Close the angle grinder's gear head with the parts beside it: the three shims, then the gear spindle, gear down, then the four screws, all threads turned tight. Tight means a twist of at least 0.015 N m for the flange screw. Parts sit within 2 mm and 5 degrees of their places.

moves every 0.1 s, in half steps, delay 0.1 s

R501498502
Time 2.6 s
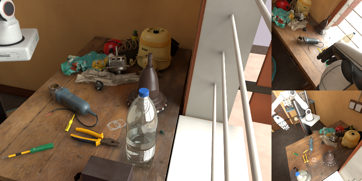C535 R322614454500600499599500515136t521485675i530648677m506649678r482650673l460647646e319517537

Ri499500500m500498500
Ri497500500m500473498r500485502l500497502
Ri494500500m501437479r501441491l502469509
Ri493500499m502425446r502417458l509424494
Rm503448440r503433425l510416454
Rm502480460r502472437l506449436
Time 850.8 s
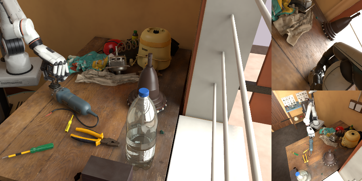C535 R407671512500595470600501503000t524553655i527579657m509562594r486558583l469558576e318585608

R500500502502448499500m500500508l501497505
R500500500502470499500m500499504r500500503l501498505
R500500500m500500503r500500503l501498504
Rl500500503
R500500502502500500500r500501502
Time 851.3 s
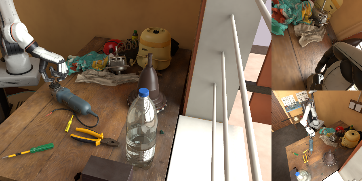C535 R407671512510595472595500532000t524553655i526580657m509561604r486555590l470555582e321586602

hold
Rt501501500r499501502
Rt501500500i501496500m499501501r499501502l501500501
R500498502500502500500i501495500
R500498502500508502500i501495500
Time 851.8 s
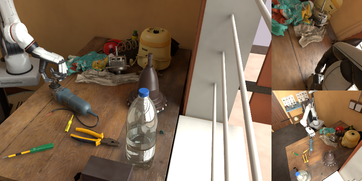C535 R407672513510596473595499531000t525553655i527577657m509562605r486557593l470555584e321586602

R500498500500528502500t500503499i500498499
R500498500498546500500t500506498i500497498m500500497r500501497l500501497
R500498500498552500500t500508497i500495497m501500495r500500496l501500496
R500498500498550500500i501495497r500500496l501501496
R498498500498548500500t501507497m500500495r500500496l501501496
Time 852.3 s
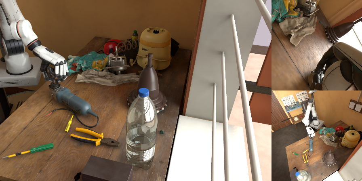C535 R407672512498596472600500493000t524554655i526576657m509562600r486557590l470556581e318585609

R498498500498546501500m500500496r500501496
R500498500496540501500m500500496r500501496l500501497
R500498502496522499500i501493496m500500496r500501496l500501497
hold
Ri501494497m500500496r500501496l500501497
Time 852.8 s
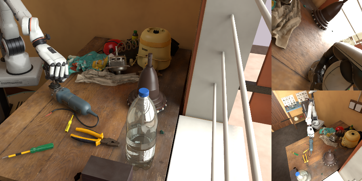C535 R406672512490596473594500466000t525555655i526577657m509562594r486558583l469558576e316584613

hold
Rt501504498i501496498
R500498500500498500500t500501499i500499499m500500501r500500501l500500501
R498498500500492500500t500499500i500501500m500500502r500499502l500499502
R498498501500478500500t500498500i500502500m500500502
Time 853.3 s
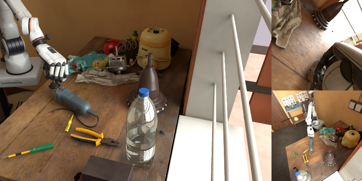C535 R406672512491596472595500468000t525555655i527577657m509562592r486558582l469559575e316584613

R499500504500464500500t500497500i500503500r500500501
R500500502500456500500t500499500i499503500m500500504r500499503l501500502
R500498502502452499500m500499508l501498505
R500500502502446499500m500500504r500499503l501498505
R500500502502444499500m500500503r500500503l501499505
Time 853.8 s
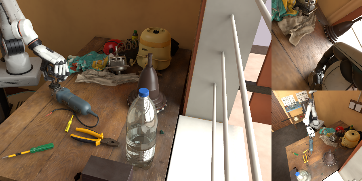C535 R407671512503595470599500510000t525553655i526581657m509561599r486557586l470556580e319585607

R500500502502452500500m499500503r500500503l501499503
R500500500502474500500m499499505r500500503l500500503
Rm500500503r500500503l500500502
Rm500501503r500500503
Ri500499499
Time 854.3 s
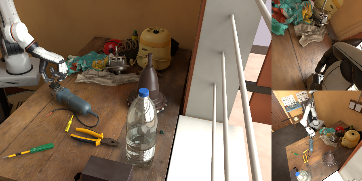C535 R407672512509595472595500532000t525553655i526581657m509561604r486557592l470556584e321586602

Rr499501502
Ri500498500
Ri501495500
R500498502500504500500
R500498502500522500500i501495500
R500498500500544500500t500503499i500498499
R500498500500554500500t500506498i500497498m500500496r500500496l501500497
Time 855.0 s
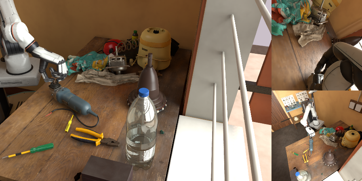C535 R407672512506596472598500521000t525553655i527575657m509562605r486557593l470556584e320586605

R500498500498552500500t501508497i501495497
R498496500496548499500i501495497m500500495r500500496l501501496
R500496500496544499500m500500495r500500496l501501496
R500496500498542501500t500504498i500497498r500501496
R500496500498528501500m500500496r500501496l500501497
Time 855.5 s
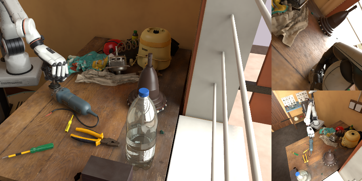C535 R406672512493596473597500474000t524556655i527575657m509562598r486557587l470557579e317584612

R500496500496512499500
hold
Rm500501499r500502499
Rt501503499i500498499l500500499
Rt501502499
Ri500499499
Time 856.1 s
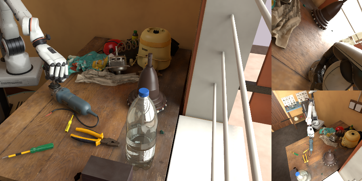C535 R406672512490596473594500465000t524555655i526576657m509563594r486560584l469558576e316584613

R500496500500498500500t500501500i500499500r500499500l500500501
R500496500500492500500t500499500i500501500
R500498500500476500500t500498500i500502500
R500498502500464500500t500498500i500503500
R498498501500456500500t500498500
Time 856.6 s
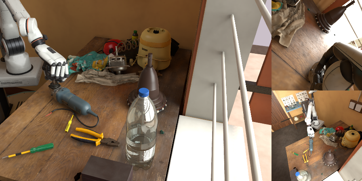C535 R406672512494595471598500481000t524554655i526577657m509563594r486559584l469558577e317584612

R499500504502450500500t500499500i499503500m500500503r500499503l501500502
R500502502502446499500r500499506l500500502
R500500502502442499500t500501500m500500503r500499506l500500502
R500500502504450499500m500500503r500500506l500500502
R500500502504474499500m500500503r500500503l500500502
